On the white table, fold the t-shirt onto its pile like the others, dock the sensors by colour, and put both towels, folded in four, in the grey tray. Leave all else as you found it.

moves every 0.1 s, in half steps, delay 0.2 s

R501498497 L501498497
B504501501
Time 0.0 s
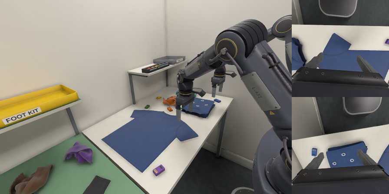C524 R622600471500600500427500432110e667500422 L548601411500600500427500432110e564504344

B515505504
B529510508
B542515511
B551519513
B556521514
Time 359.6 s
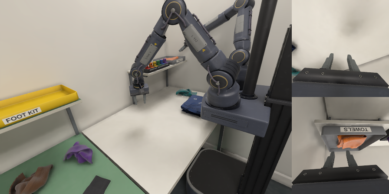C524 R582532584436563544443500418037e663462500 L485590440496597525401500484044e534474407

hold
hold
hold
R497498499
R492500501499500496497
R484500502495502493500
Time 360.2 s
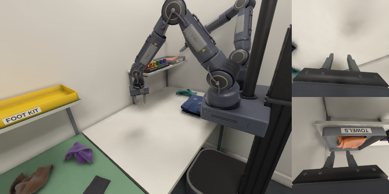C524 R583532584435562544443500418037e663462500 L485590440496597525401500484044e534474407

R476500505493504492500
R472502506492504490500
R471502509491504486500
R469502509491506486500
R467502510489506487496
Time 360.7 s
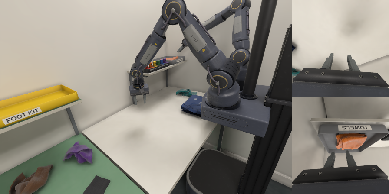C524 R576533586442570542441500419034e656463503 L485590440496597525401500484044e534474407

R467504510489504487500
R468504512489504487500
R468504512491506486500
R467504510491504486500
R466504513491504488500
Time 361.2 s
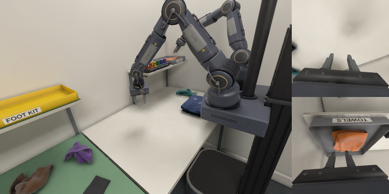C524 R568534589453580537437499422030e642465507 L485590440496597525401500484044e534473407

R465506515492504490497
R463508516493502492500
R461512517493502494500
R462516518495502493500
R462518518495502493500
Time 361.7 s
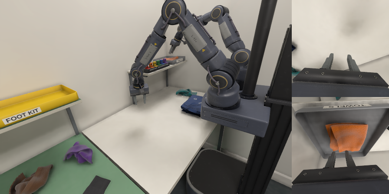C524 R558536593461586532435499424030e628472513 L485590440496597525401500484044e534473407

R466522517495502493500
R473524514495504493500
R481528511496504495500
R486530509497502497500
R493532505
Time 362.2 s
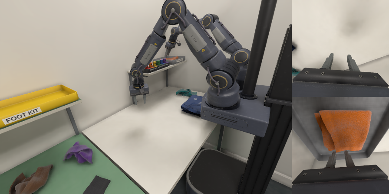C524 R549542597468590529433500426027e617481519 L485590440496597525401500484044e534473407

R496532501
R500524500
R502514499
R502506499500500500497
hold
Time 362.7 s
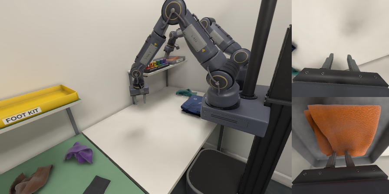C524 R548549598468590528433500426027e615484520 L485590440496597525401500484044e534473407

hold
R502500499500500500509
hold
hold
hold
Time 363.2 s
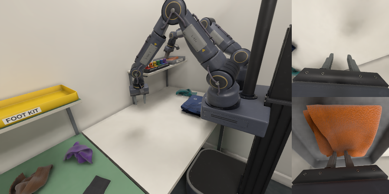C524 R548550598468591528433500426026e615484521 L485590440496597525401500484044e534473407

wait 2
R504500500500500500497
R505502502500500500490
R505502502500500500490
R508502504500500500490
R508500505502500499490
R508500504502500499492
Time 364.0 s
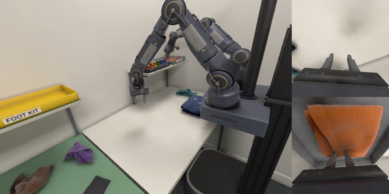C524 R548550599468591528433500426017e615485521 L485590440496597525401500484044e534473407

R508500504500500500492
R508500505500500500492
hold
hold
hold
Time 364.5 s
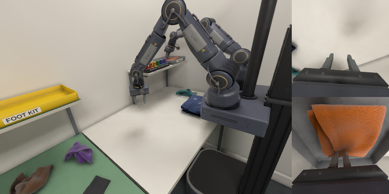C524 R549550600468590528433500426008e616485521 L485590440496597525401500484044e534473407

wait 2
R505498502
R506494504
R506492504
R506494504
R508498504
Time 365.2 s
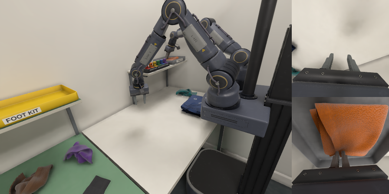C524 R550549600468590528433500426007e616485522 L485590440496597525401500484044e534473407

R508500504500500500511
R508500504
R508498505500500500520
R509498507
R508498505500500500514
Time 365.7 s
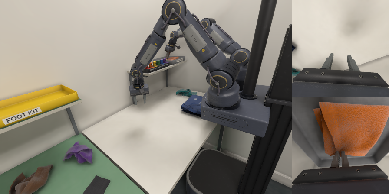C524 R551549602468591528433500426017e617485523 L485590440496597525401500484044e534473407

R507498506
R509496507
R512498510
R515496511
R516496513
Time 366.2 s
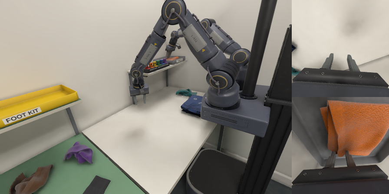C524 R553549604468591528433500426031e617486524 L485590440496597525401500484044e534473407

R515492511
R512488510
R512484508
R510482503
R506478493
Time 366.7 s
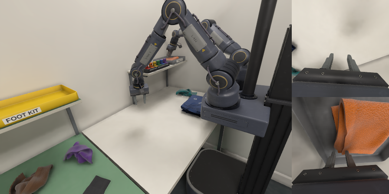C524 R556547608468591528433500426031e619487526 L485590440496597525401500484044e534473407

R505468485
R508458476
R512456470499500496500
R515458465496500495500
R515462460493500494500
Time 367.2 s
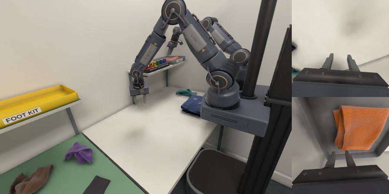C524 R558538604469591528433500426031e621482522 L485590440496597525401500484044e534473407

R517462455493500492503
R516466451493500492500
R516470451493500492500
R514480463493500494500
R510488475496500495500
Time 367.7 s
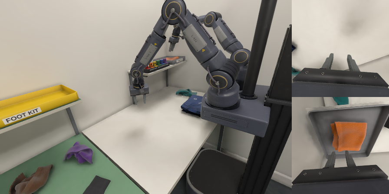C524 R562530593475594523433500426031e624476516 L485590440496597525401500484044e534473407

R506496487
hold
hold
R504498499
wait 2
R507498491500498500500
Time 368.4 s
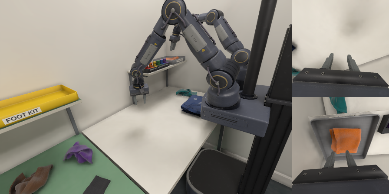C524 R563528589477595521433500426034e624474514 L485590440496597525401500484044e534473407

R513498482499494498500
R523498466500488496500
R533498451502484493500
R542498440502482493500
R546498434501478491500e545466460
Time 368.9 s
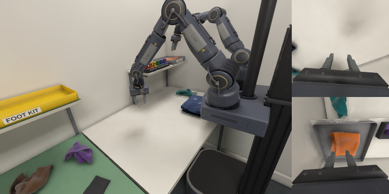C524 R567528583478596520439502421034e630470510 L485590440496597525401500484044e534473407

R547498438500476489500
R544498441500476489500
R541500449501478491500
R537500456501478491500
R534504464500476489500
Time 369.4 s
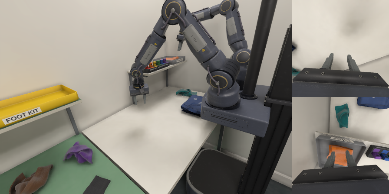C524 R578528568482597517456508411034e642463501 L485590440496597525401500484044e534473407

R529508470500474489500
R526518473502474489500
R527526475502474489500
R528536477502474489500
R526542479500474489500
